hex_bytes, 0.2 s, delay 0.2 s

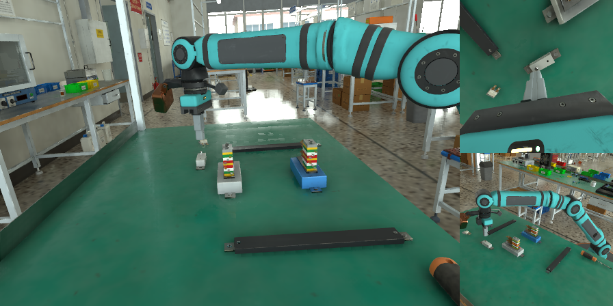R -100 233 831, 0 100 0, -30 0 -95, 0. Base. Camera 314, -2 33 94, 100 6 0

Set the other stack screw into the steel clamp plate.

8007FB80C800800800FFF800800800
